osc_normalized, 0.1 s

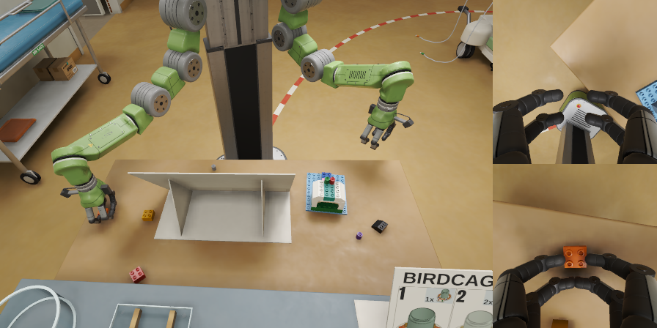R 442 -587 6, 0 0 -100, -99 13 0, 25, tips 18 -20 131, 18 21 130, -18 5 130, -18 -7 130. L 448 355 74, 0 0 -100, 50 -87 0, 30, tips 18 23 131, 18 -23 131, -18 -23 131, -18 23 130. Base. Camera 1098 -208 802, -68 11 -73, 23 97 -7

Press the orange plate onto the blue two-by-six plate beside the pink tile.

[-0.001, 0.006, 0.018, 0.000, 0.000, 0.000, 0.83, 0.000, 0.000, 0.000, 0.000, 0.000, 0.000, 0.000, 0.000, 0.000, 0.000, 0.000, 0.000, 0.000, 0.000, 0.000, 0.000, 0.000, 0.000, 0.51, 0.000, 0.000, 0.000, 0.000, 0.000, 0.000, 0.000, 0.000, 0.000, 0.000, 0.000, 0.000, 0.000, 0.000, 0.000]
